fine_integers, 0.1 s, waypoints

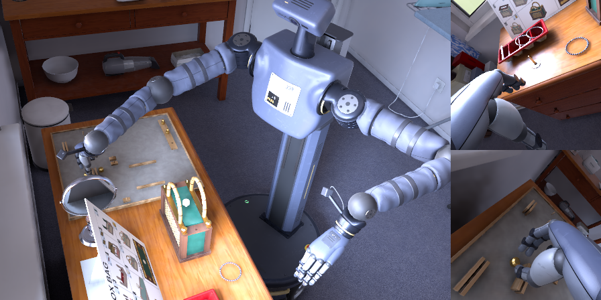R 662 -376 47, 0 0 -100, -25 -97 0, 22, tips 15 29 124, 24 65 125, 6 65 125, -10 40 66, -22 39 59. L 461 420 123, 0 0 -100, -99 17 0, 96, tips 15 12 123, 21 -106 124, 4 -106 125, -13 -107 122, -28 -104 102. Base. Camera 1247 684 1202, -58 -46 -67, -68 73 9
66172,-37580,4668,31130,-3922,21,2163,1474,2855,12441,2386,6514,12544,648,6523,12527,-959,4008,6594,-2162,3870,5934,46060,41993,12318,-20212,24011,-17,9600,1512,1200,12309,2106,-10566,12423,401,-10620,12530,-1250,-10689,12155,-2811,-10439,10220,0,0,0

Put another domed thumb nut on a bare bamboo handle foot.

66179,-37561,4596,31141,-3826,14,2128,1392,2851,12439,2384,6518,12543,650,6520,12524,-963,4005,6546,-2133,3880,5892,46069,41994,12257,-20215,24010,-16,9600,1512,1199,12309,2106,-10566,12423,401,-10621,12530,-1250,-10689,12155,-2811,-10439,10220,-1,0,4
